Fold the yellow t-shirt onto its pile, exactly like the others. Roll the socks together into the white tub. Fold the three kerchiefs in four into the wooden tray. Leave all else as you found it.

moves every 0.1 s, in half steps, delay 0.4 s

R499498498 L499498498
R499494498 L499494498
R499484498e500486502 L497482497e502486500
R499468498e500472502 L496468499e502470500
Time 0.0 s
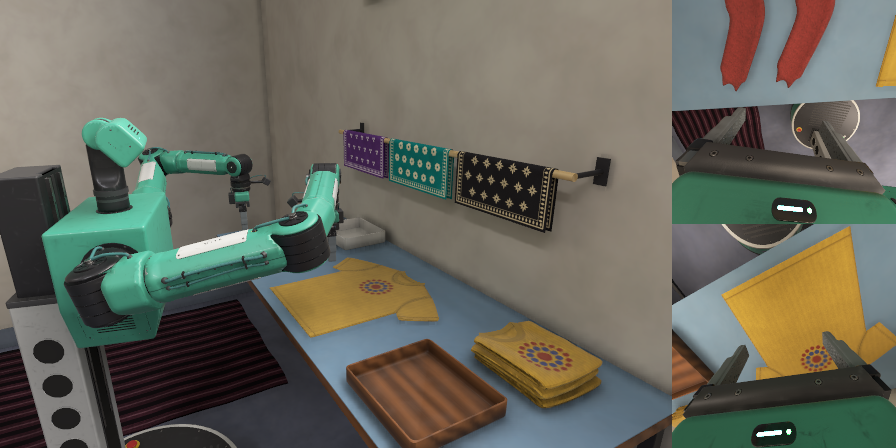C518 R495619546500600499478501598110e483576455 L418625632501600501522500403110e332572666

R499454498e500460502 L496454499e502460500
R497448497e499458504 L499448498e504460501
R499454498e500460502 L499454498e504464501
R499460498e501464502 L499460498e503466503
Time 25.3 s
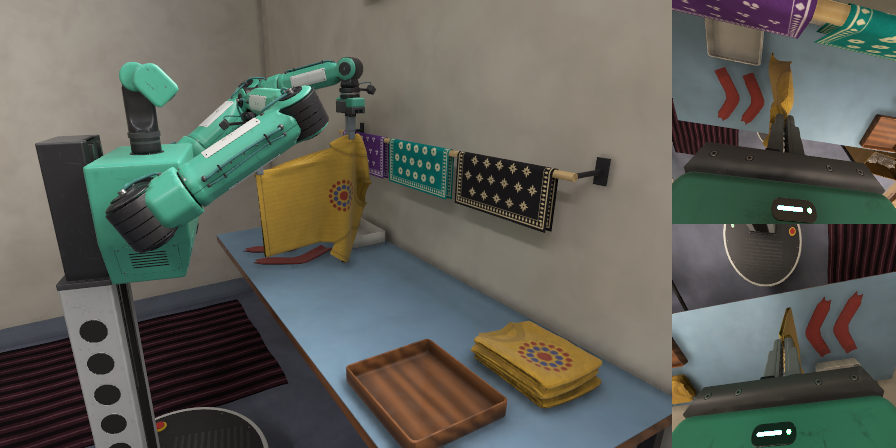C518 R443570590500600500455500589004e482520506 L513549626500600500545500411003e428514659

R528544441e524532440 L528544441
R527548443e521532443 L527546445
R527550443 L527550445
R527554445 L527552445
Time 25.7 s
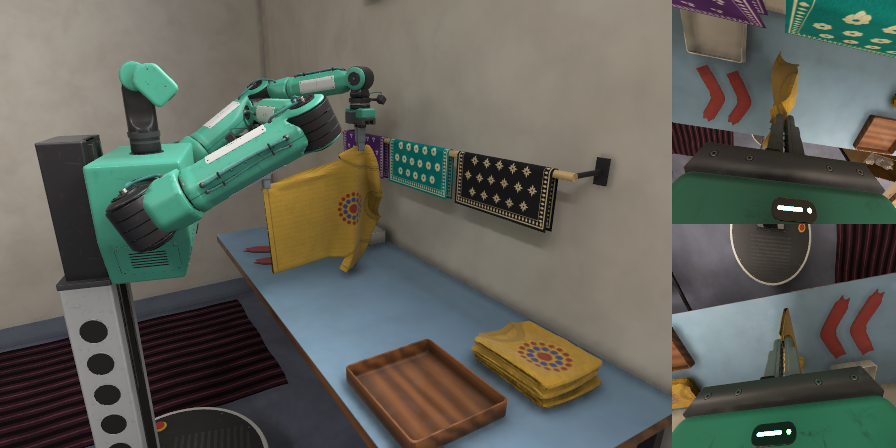C518 R450578576500600500455500589004e489524492 L520556612500600500545500411003e437515652

R527556445 L527556445e541524459
R526556447 L528556447e540524459
R526556447 L526556447e540528459
R526556449 L526556449e540532459
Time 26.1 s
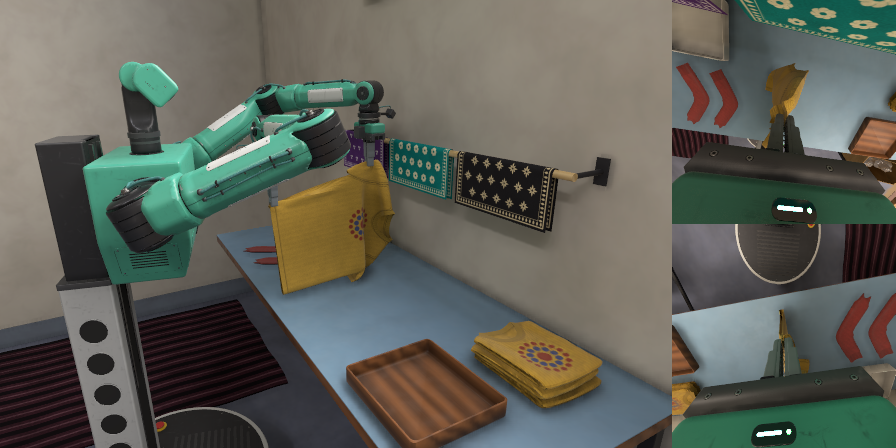C518 R456588564500600500455500589004e493530479 L527567600500600500545500411003e445519645

R526556449 L524556448e540534457
R524554448 L523554450e536534458
R523552450 L523550450e535532453
R523550452 L523548452
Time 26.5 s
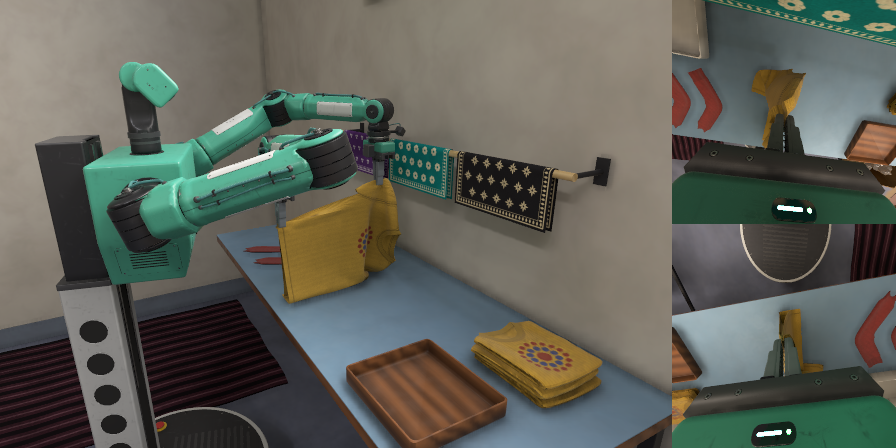C518 R463602551500600500455500589004e496538467 L534581587500600500545500411003e452524637

R523548452 L522548454
R522548454 L522548454
R522546454 L522546454
R522546456e489526448 L522544456500500498500
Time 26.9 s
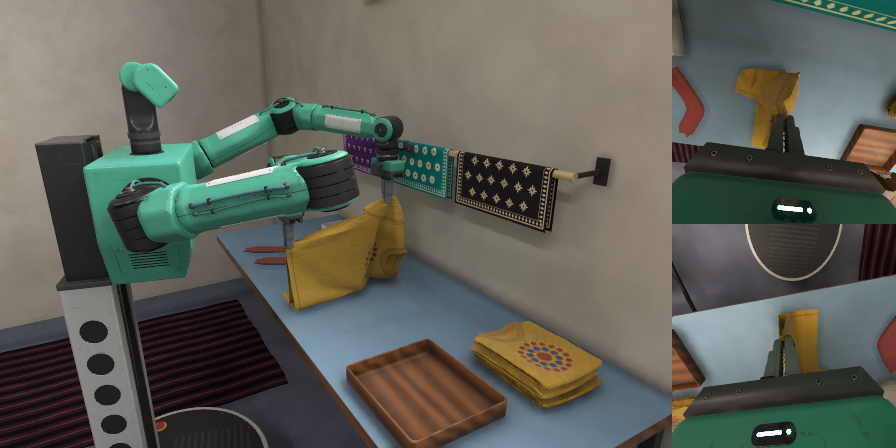C518 R468613542500600500455500589004e497546455 L538591578500600500545500411003e459530629

R522546456 L522544456
R520544455 L519544457
R520544455 L519544457e522538439
R519542457 L519542457
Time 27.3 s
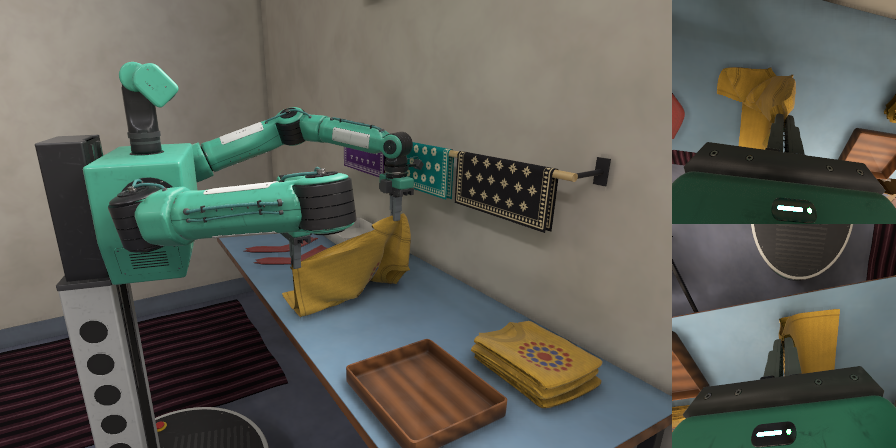C518 R474624531500600500455500589004e496553444 L544603567500600500545500411003e465537619

R519542459 L519540457
R519542459 L519540459
R520542462 L518540461500500498500
R518540461 L518540461
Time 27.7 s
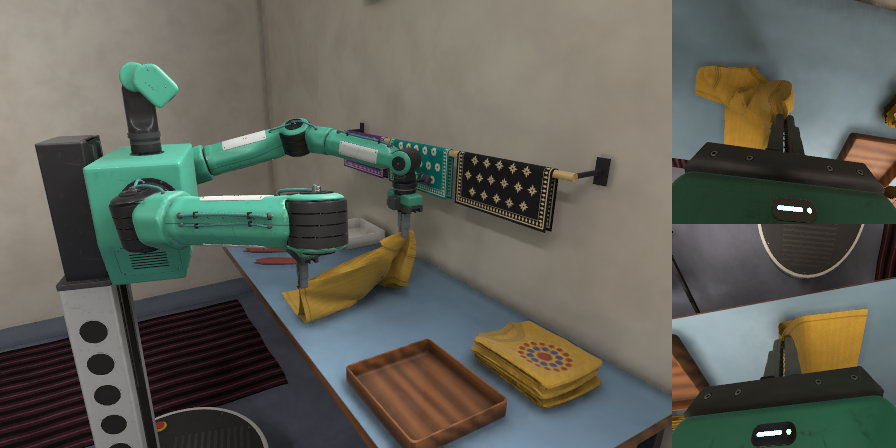C518 R478633522500600500455500589004e492559433 L548612558500600500546500411003e470545609

R517536465 L515536465
R510522478 L507522479
R502506492
hold
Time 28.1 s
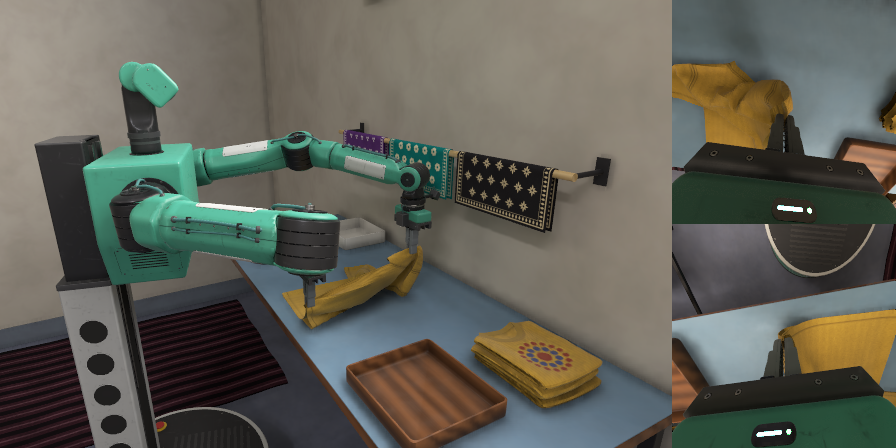C518 R483643512500600500455500589004e489564424 L554622548500600500546500411003e472554596

hold
hold
L496498499
R497498503
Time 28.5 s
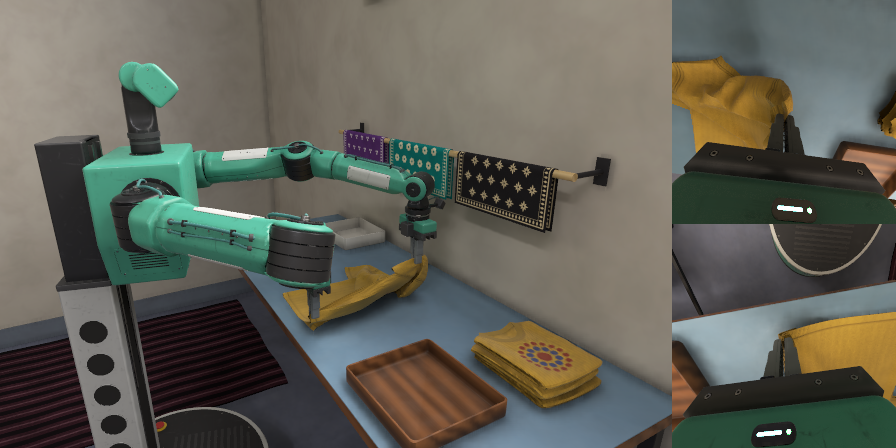C518 R485648508500600500455500589004e486567420 L556626544500600500546500411003e473560588

L495498503
hold
hold
hold
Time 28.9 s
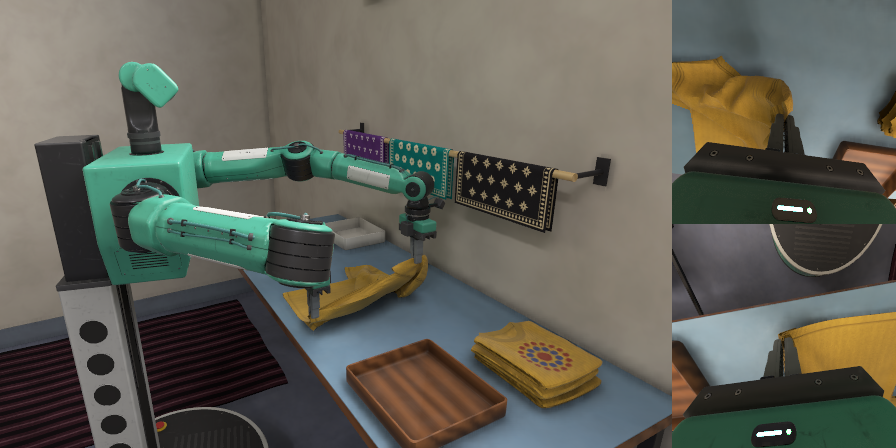C518 R485648508500600500455500589004e486567420 L556626544500600500546500411003e473560588

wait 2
R501508496 L505512489495500497500
R504518493 L512526476489502495500
R507524489 L515532473487502493500
R506522491e498504493 L514528479487500493500
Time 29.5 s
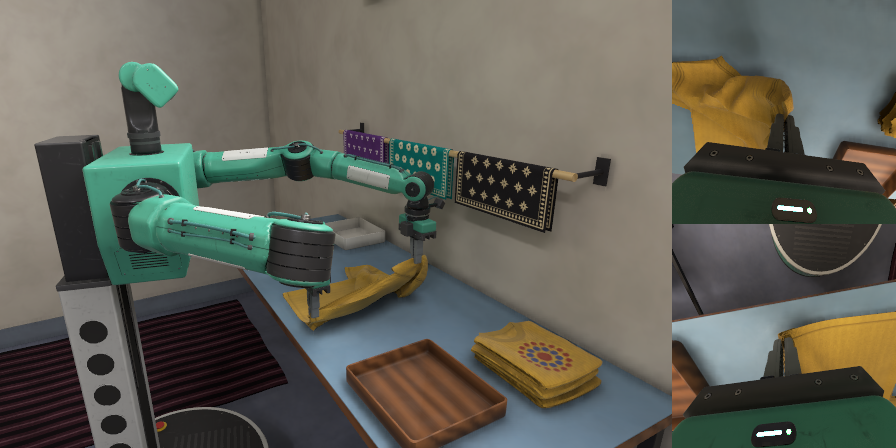C518 R485647509500600500455500589004e486567420 L556626544500600500546500411003e473560588

R504516493 L507524487487500493500
R501512496 L504522493487500493500
R499510498500500500500 L500518498487500493500
R498508500 L498512501487500493500
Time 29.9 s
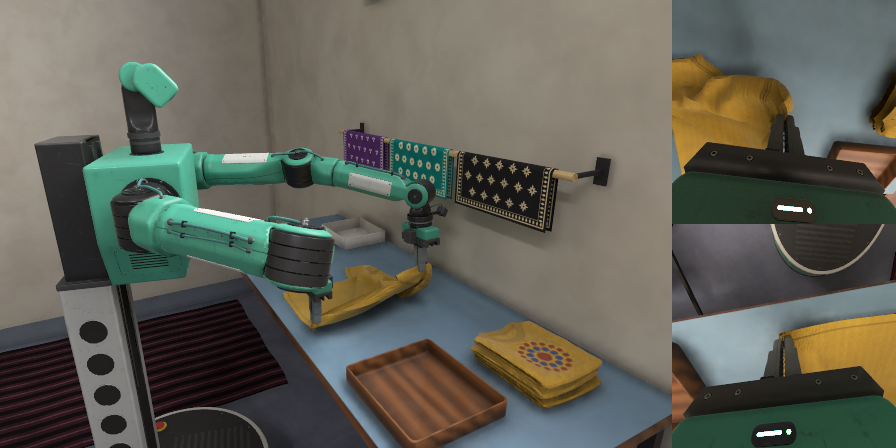C518 R487652507500600500455500589004e485568419 L559632540503600493545492411003e473565585

L494506507495500497500
R497500503 L492504516502500500500
R497500505 L485502525507500504500
R495500505e503502503 L481502534509500504500e499490510
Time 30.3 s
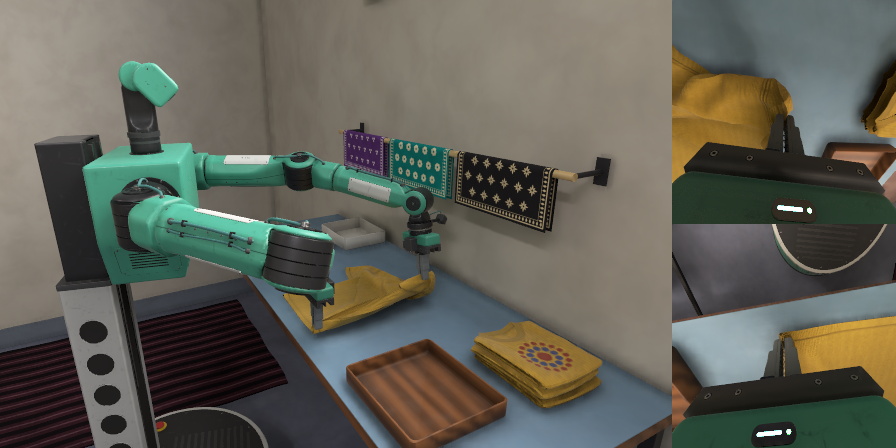C518 R487654506500600500455500589004e485569419 L560637538508598484545482412003e473568588

R494500507 L479502540509500504500e500486516
R494498509 L477504542509500504500
R494500509 L477508542507500504500
R494502509 L477516540507500504500
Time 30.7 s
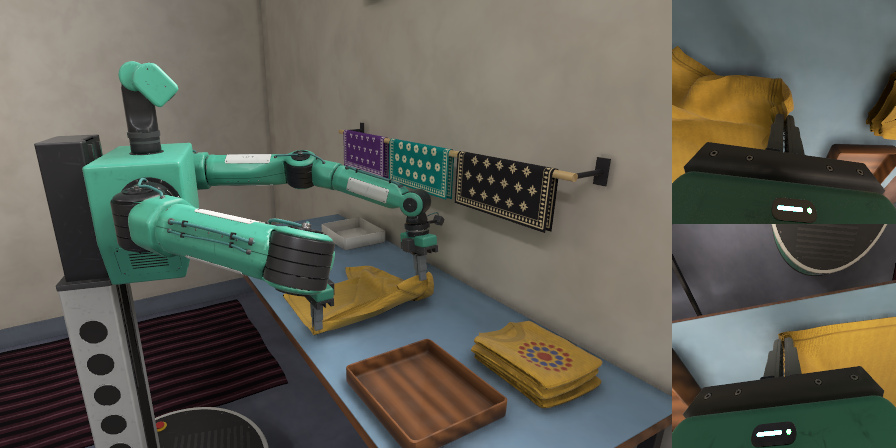C518 R487655506500600500455500589004e485570419 L559638541507599486545484412003e473567593

R494502509 L477522542509500504500
R494502509 L477528540509500504500
R494504509 L478530536509500504500
R494504509 L482528530507500504500
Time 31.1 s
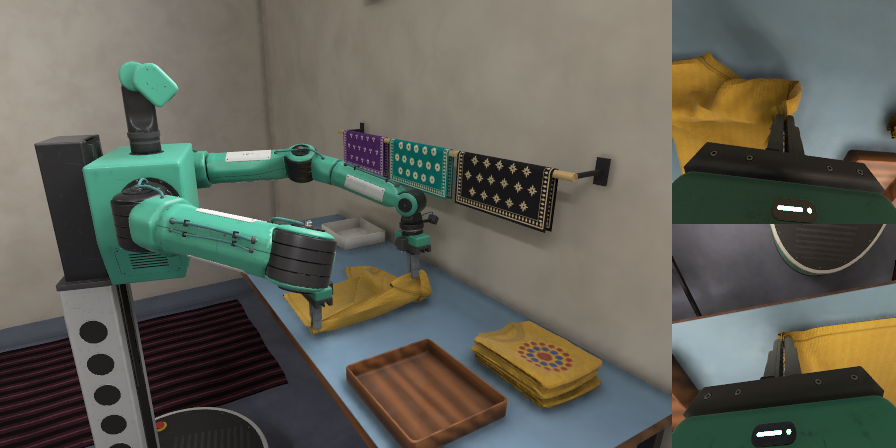C518 R486656508500600500455500589004e486570420 L555640550504600492545491411003e473564599

R494504507 L483528527505500503500e502512500
R496504507 L486526523
R496506507 L489526518
R494506507 L490526516
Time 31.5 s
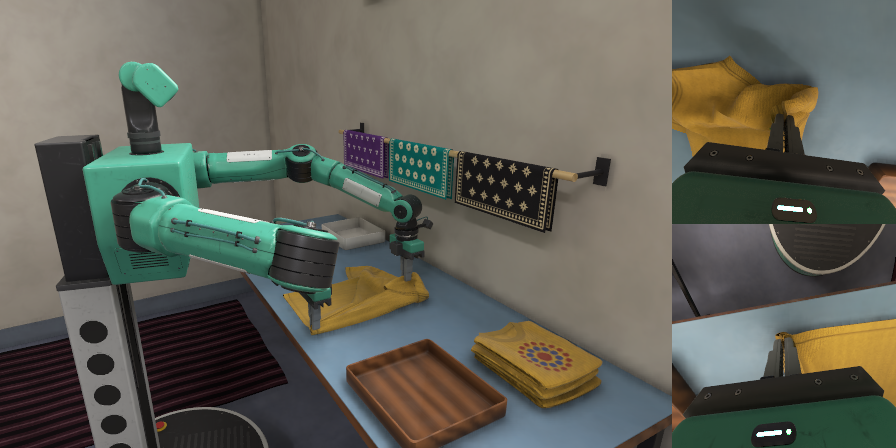C518 R486656509500600500454500589004e487570422 L551645556502600498545497411003e473565605

R495506505 L491526512
R497506503 L494524509
R498504501 L495514505
hold
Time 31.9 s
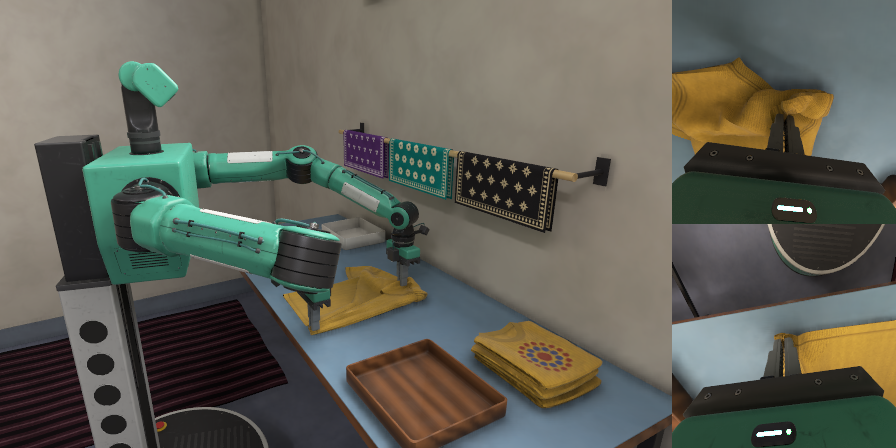C518 R485658510500600500455500589004e488571424 L549652561500600500545500411003e473566607

L498498501
hold
hold
R498504501 L498506501
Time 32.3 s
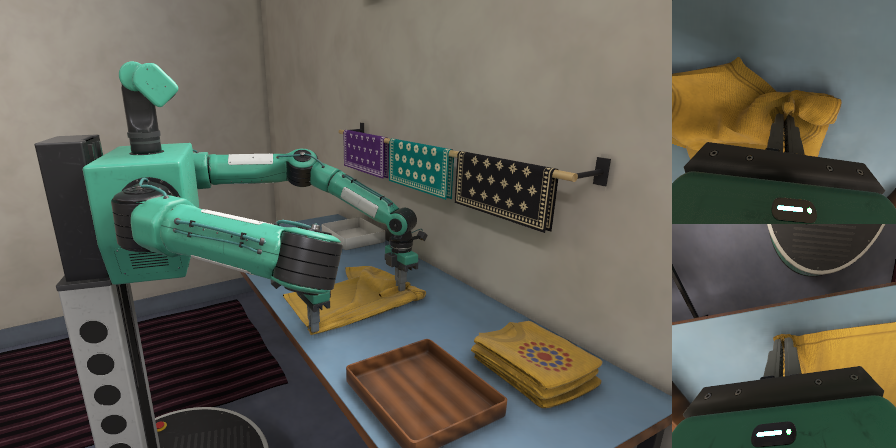C518 R485659511500600500454500589004e488572424 L548656563500600500545500411003e472569609

R497508503500500500510 L497514503500500500512
R497506505500500500509 L494512507
R494500509500500500510 L493504513500500500524
R493500511 L492500515
R493500513500500500512 L490500514500500500511
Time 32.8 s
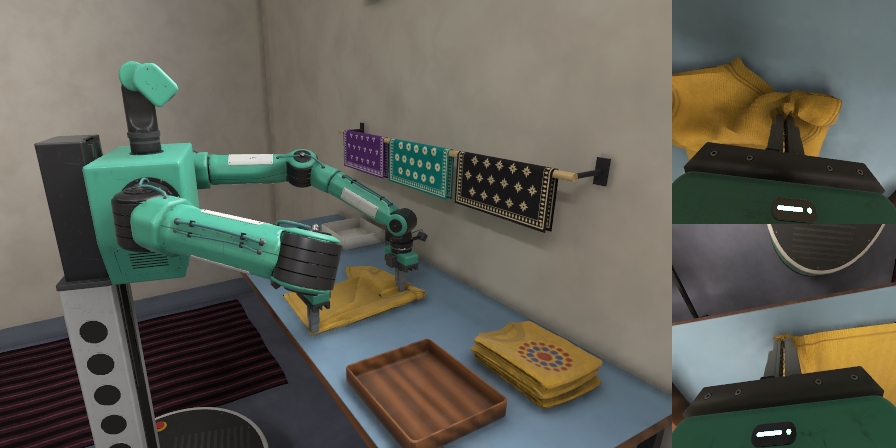C518 R485660511500600500455500589004e488572424 L548657563500600500545500411003e473569608

R493500511 L490500514
R491500510500500500510 L490498514500500500512
R491500510 L490498514
R493500511 L493500513
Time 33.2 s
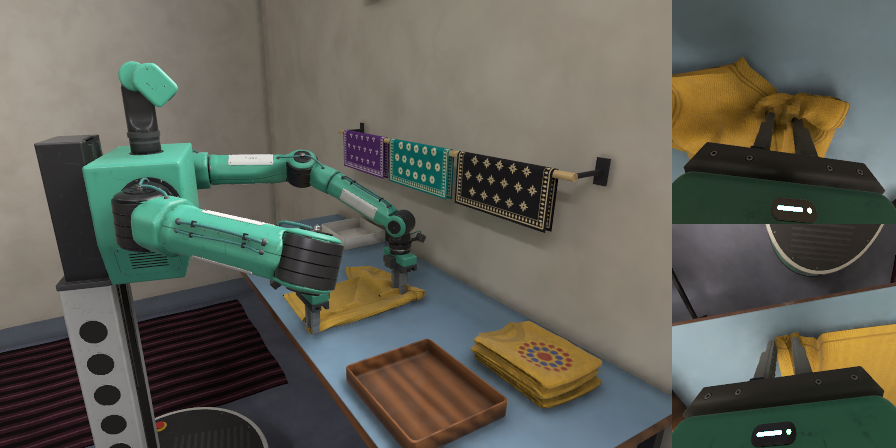C518 R484660512500600500455500589022e489573426 L547658564500600500545500411027e472570610

R494500509
R497496505 L495496503
R498482501e500500502 L495482503e501488496
R498468500e499482496 L497466503
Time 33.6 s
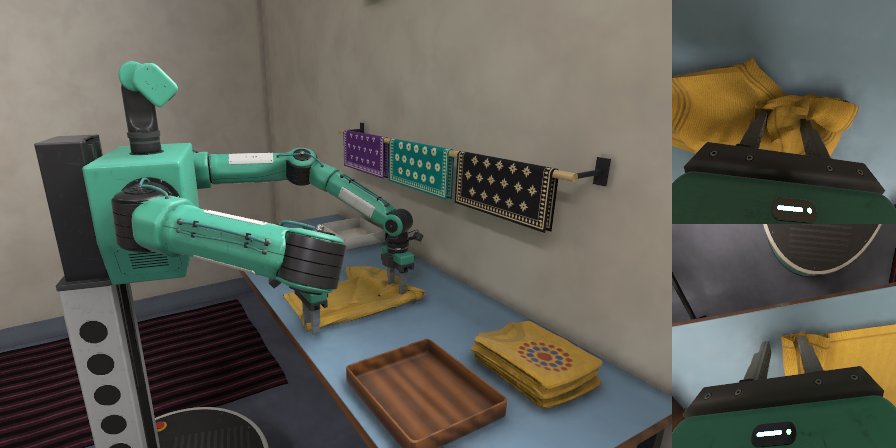C518 R483660514500600500455500589041e490574427 L546658567500600500545500411050e472569614

R498458500 L497456503
R498456501 L495454503
R496460501 L494460507
R500460502 L496460507
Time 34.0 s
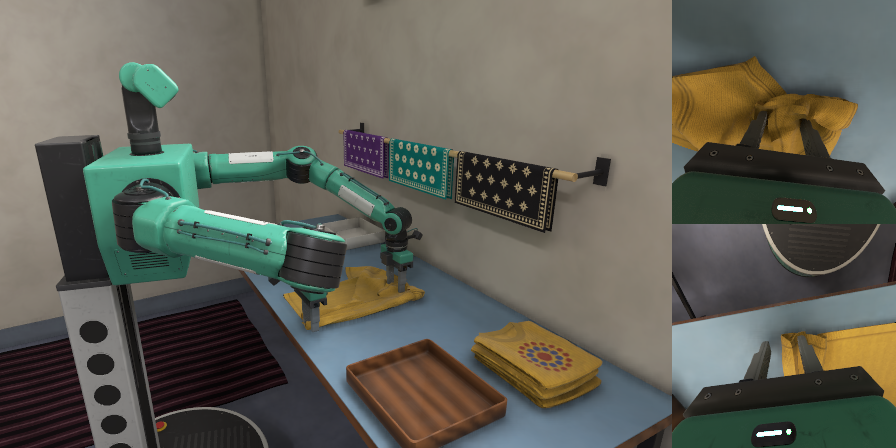C518 R483658515499600500455500589041e490574428 L545657568500600500545500411050e471568615

R502462500 L494462507
R505464503500500500503 L494464509
R511464505 L490466514
R519464507 L487464517
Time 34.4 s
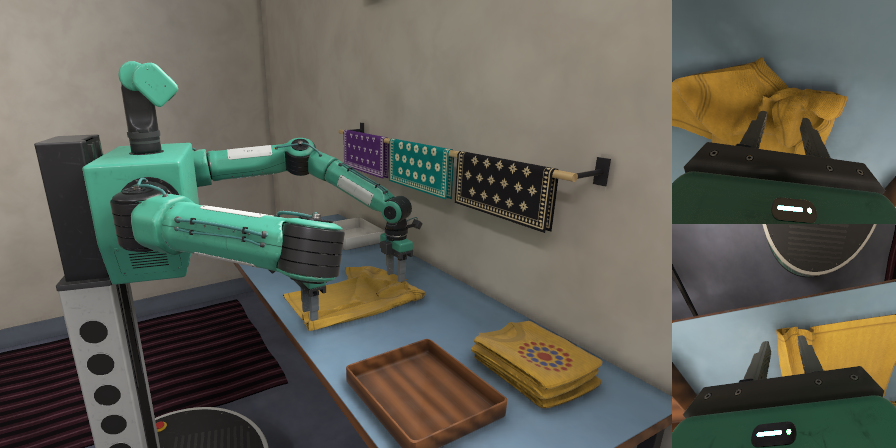C518 R482650515500600500455500589041e490569427 L545648569500600500545500411050e471561617

R529464507 L484466521
R537466509 L484466523
R543466511 L481468526e488474524
R548466512 L478468528
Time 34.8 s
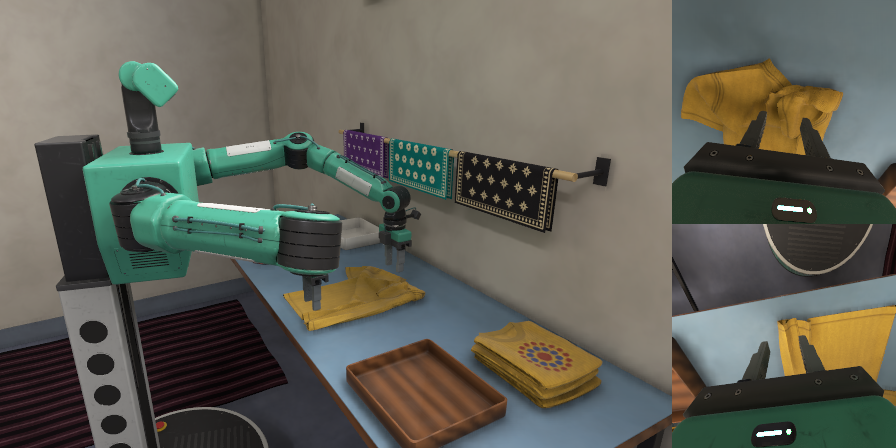C518 R485642515500600500455499589044e489565426 L544641571500600500545500411050e470557620

R556466514500500498503e506480516 L477468531
R562466516 L475468535
R568468517 L474470539
R574470517 L472470538
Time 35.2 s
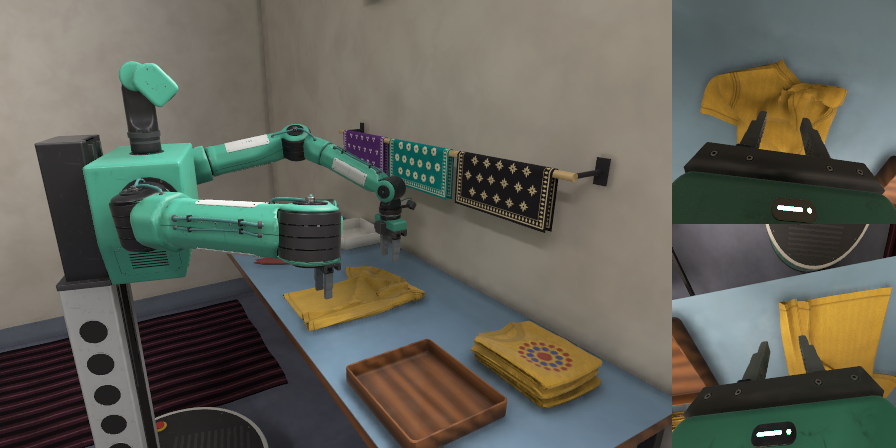C518 R493635517499600500455499589044e489561426 L541634576500600500545500411050e467551626

R580468518 L471472542
R584468519 L468472545
R590470521498500500503e517490546 L465474547e471480540
R593472522e518490550 L463474548e469480540
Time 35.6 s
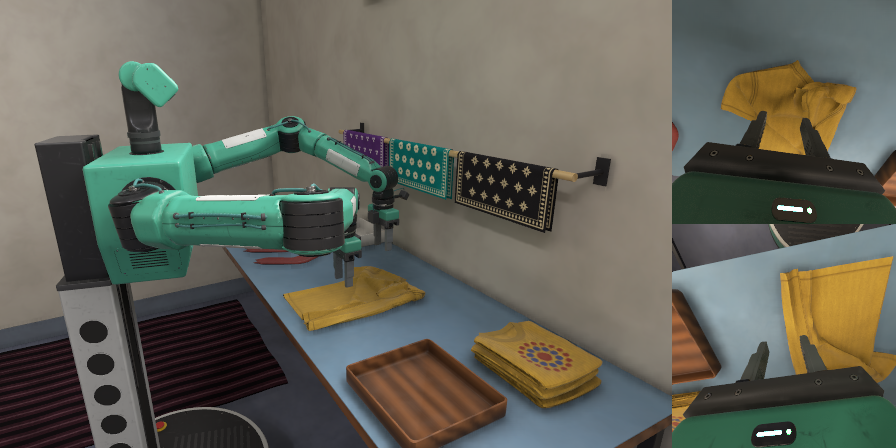C518 R505630520500600501455499589047e491558430 L536629582500600500545500411050e463545634

R597472523500500498500e519494556 L462476550e469484542
R592474521 L465478549e469486540
R559484513 L477486531e481496524
L489494510500498502500e496504507
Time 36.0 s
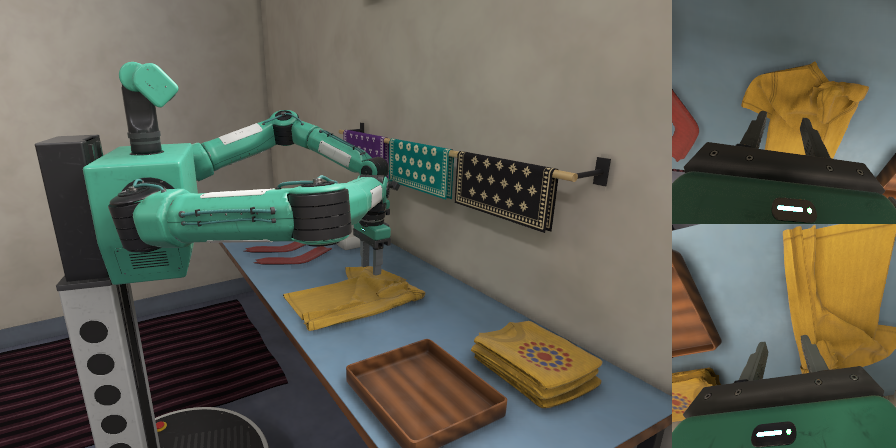C518 R526623524499600500455500589050e494556437 L529622592500600500545500411050e457541643

R500500498
L499496498500500500500
hold
R499502504500500500497 L500502500500500500497
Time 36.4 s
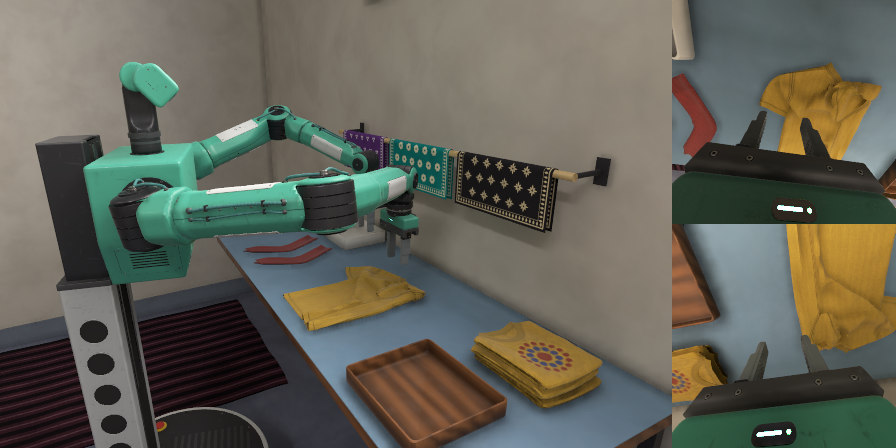C518 R541619528499600500455500589050e497555446 L524619601500600500545500411050e450537651

R512520519 L511520499500492500500
R527540538 L521540497500486500496
R535552548 L527552499500482500500
R535552550500500498495 L527552501500482500497e527532474
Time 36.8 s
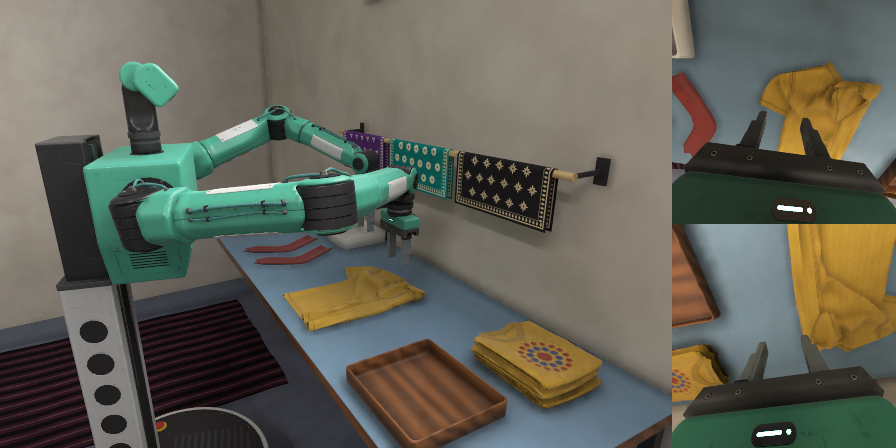C518 R542619528500600500455500589048e497555447 L524619600500600500545500411050e450537652

R533548550 L525550498500482498500
R533548548 L526548496500482498497
R533548548 L526550496500482500500
R533550548500500500495 L527550499500482500497
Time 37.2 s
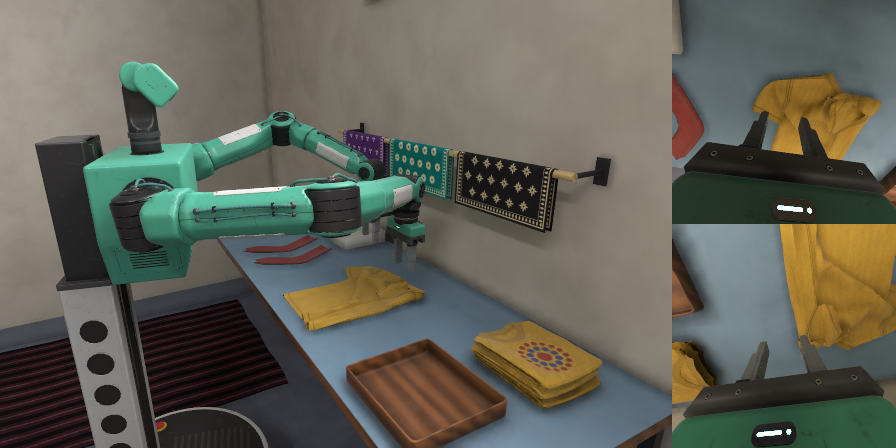C518 R547626534499600500455499589047e499559455 L528626600500600500553500415045e453542649

R535550550 L525550498500482498500
R532546545 L523546498500484498500e522538471
R518528527 L515528498500490498500
R504508509
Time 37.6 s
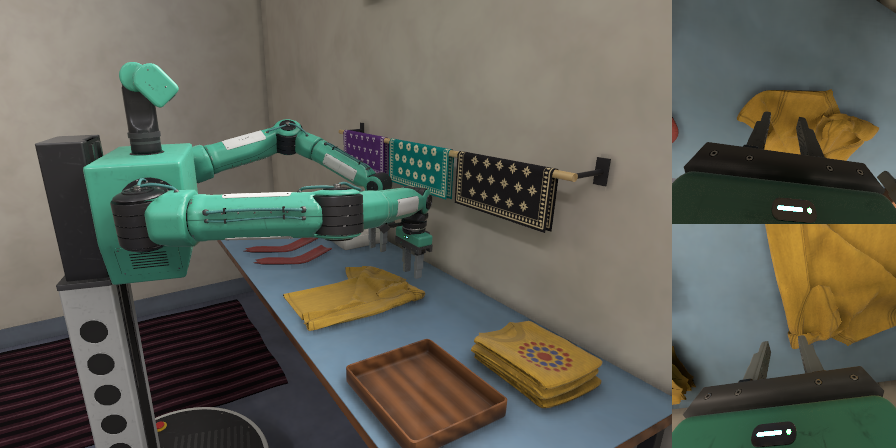C518 R555638546499600500455500589037e501566469 L535638599499600500565500424036e458549644

hold
L497496497500500500500
R499498498
hold
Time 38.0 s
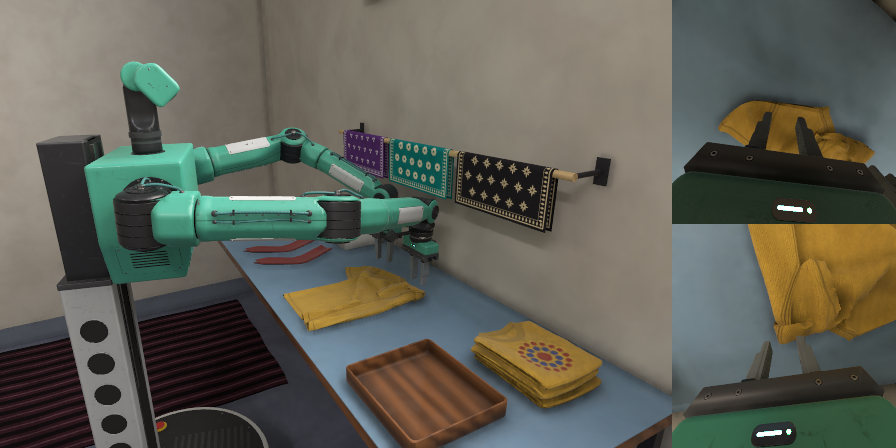C518 R561647554499600500455500589037e500573484 L540647599500600500572500431036e462555639

hold
L498496500
hold
hold
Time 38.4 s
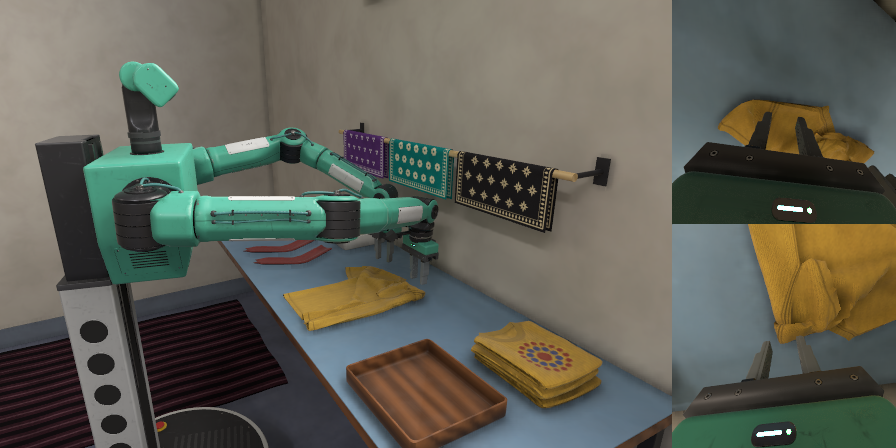C518 R561646554499600500455500589037e500573484 L539647599500600500572500431036e462555639

hold
R496510499 L498518501
R494524499 L500536502
R494530499 L500544502
R497526497 L500536502
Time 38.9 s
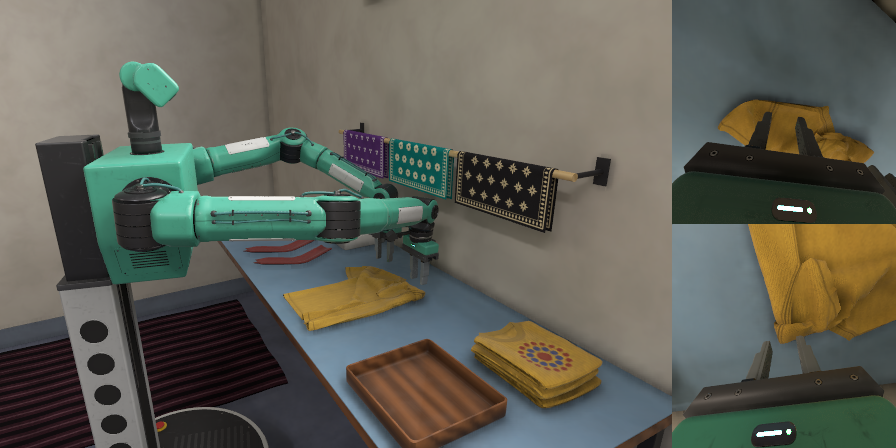C518 R561646554499600500455500589037e500573484 L539646599500600500572500431036e462555639

R497520497 L498528501
R496516499 L498522501
R496512499 L498516500e508512485
R497510497 L498512500e508508485
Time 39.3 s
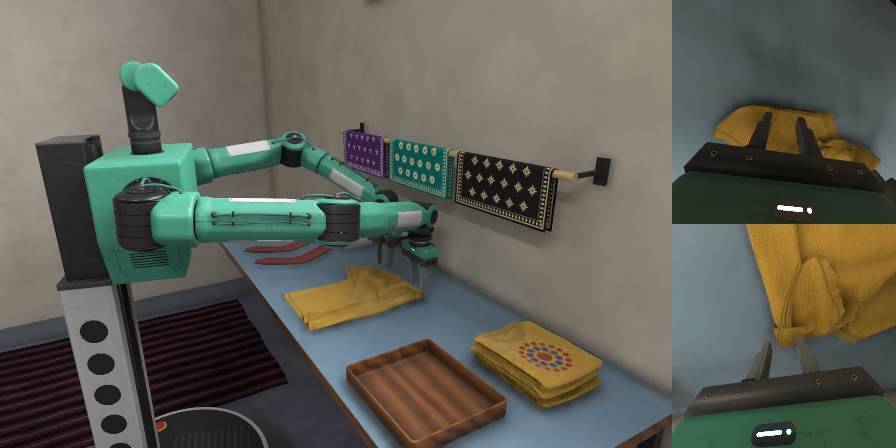C518 R560651553499600500455500589037e500575485 L540653600500600500572500431036e463560639

R499508498 L498508500e504510491
R498506500 L496504499e503516497
Le503510495
L498500500
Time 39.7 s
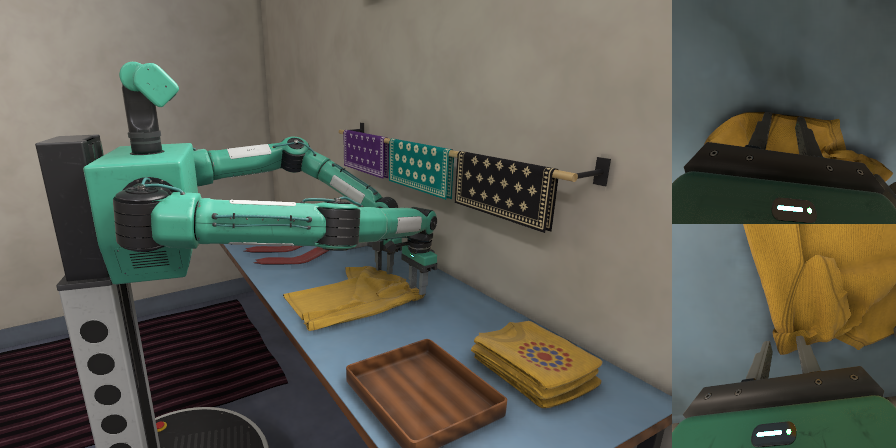C518 R560654553499600500455500589037e500578485 L540658600500600500572500431036e464563638

hold
R497498497500500500495 L498500500500500500492
hold
hold
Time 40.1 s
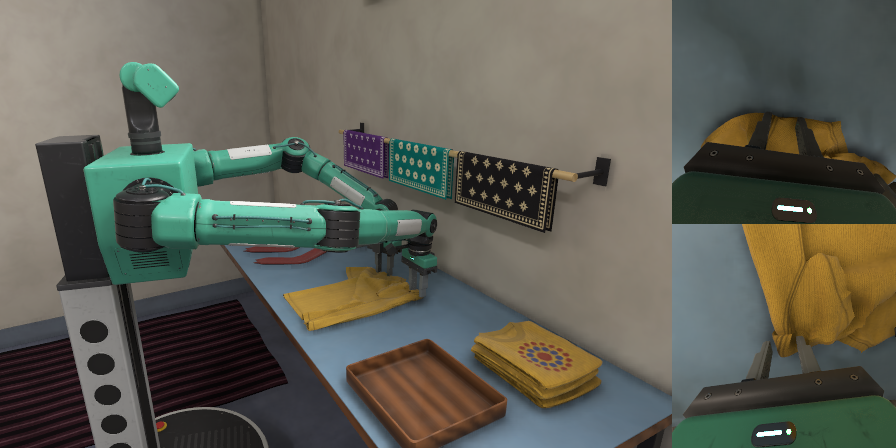C518 R560656553499600500455500589037e500579486 L540660600500600500572500431036e464563637

hold
R498498500500500498494 L496500499500500500495
hold
hold
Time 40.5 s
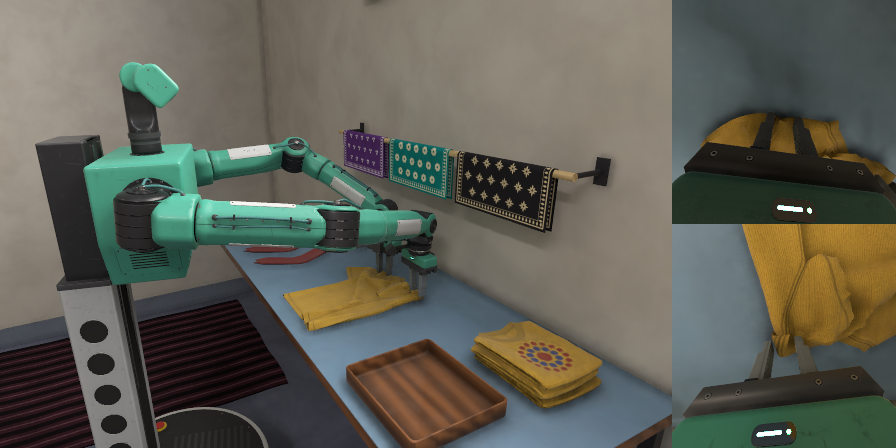C518 R560656553499600500455500589032e500579485 L540660600500600500572500431028e464563637

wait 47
R499498498500500500490 L498500500502500500493
R499498498500500500490
hold
R498498500500500500503
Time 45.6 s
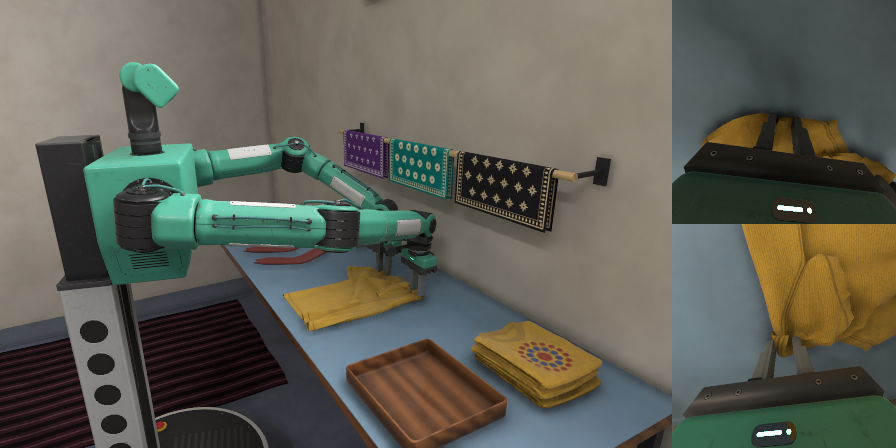C518 R560656553500600500455500589026e500579485 L540660600500600500572500431023e464563637

R498498500500500500495 L498500500500500500494
hold
hold
hold
